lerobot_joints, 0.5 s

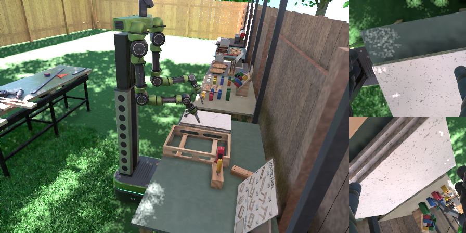R joints -19 -4 98 1 -60 -113, 480 9 955, 1 65 -76, -81 45 37, 126, tips 0 -75 146, 12 73 146, -12 73 147. L joints 28 -6 104 31 -69 133, 455 357 948, 2 -4 -100, 96 -27 3, 126, tips 0 75 145, 12 -74 146, -12 -73 146. Torso joints 797. Base. Camera 659 -1783 1867, -17 87 -46, 97 22 6
{"right_j1.pos": -19.0, "right_j2.pos": -3.7, "right_j3.pos": 98.3, "right_j4.pos": 1.4, "right_j5.pos": -60.0, "right_j6.pos": -113.5, "right_grip.pos": 100, "right_thumb_x.pos": 0.0, "right_thumb_y.pos": -74.6, "right_thumb_z.pos": 145.7, "right_index_x.pos": 11.5, "right_index_y.pos": 73.0, "right_index_z.pos": 146.5, "right_middle_x.pos": -11.5, "right_middle_y.pos": 73.3, "right_middle_z.pos": 146.5, "left_j1.pos": 28.4, "left_j2.pos": -6.1, "left_j3.pos": 103.6, "left_j4.pos": 30.9, "left_j5.pos": -68.9, "left_j6.pos": 132.7, "left_grip.pos": 100, "left_thumb_x.pos": 0.0, "left_thumb_y.pos": 74.6, "left_thumb_z.pos": 145.1, "left_index_x.pos": 11.5, "left_index_y.pos": -73.9, "left_index_z.pos": 146.3, "left_middle_x.pos": -11.5, "left_middle_y.pos": -73.3, "left_middle_z.pos": 146.4, "t1.pos": 797.1, "forward.pos": 0.0, "left.pos": 0.0, "turn_left.pos": 0.0}

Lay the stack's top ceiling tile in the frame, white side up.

{"right_j1.pos": -24.5, "right_j2.pos": -3.5, "right_j3.pos": 97.5, "right_j4.pos": -6.2, "right_j5.pos": -57.2, "right_j6.pos": -130.8, "right_grip.pos": 100, "right_thumb_x.pos": 0.0, "right_thumb_y.pos": -74.2, "right_thumb_z.pos": 145.5, "right_index_x.pos": 11.5, "right_index_y.pos": 73.4, "right_index_z.pos": 146.7, "right_middle_x.pos": -11.5, "right_middle_y.pos": 73.7, "right_middle_z.pos": 146.8, "left_j1.pos": 28.1, "left_j2.pos": -6.2, "left_j3.pos": 99.7, "left_j4.pos": 28.9, "left_j5.pos": -64.0, "left_j6.pos": 137.8, "left_grip.pos": 100, "left_thumb_x.pos": 0.0, "left_thumb_y.pos": 74.3, "left_thumb_z.pos": 145.1, "left_index_x.pos": 11.5, "left_index_y.pos": -73.0, "left_index_z.pos": 146.3, "left_middle_x.pos": -11.5, "left_middle_y.pos": -73.3, "left_middle_z.pos": 146.4, "t1.pos": 797.1, "forward.pos": 0.0, "left.pos": 0.1, "turn_left.pos": 0.0}
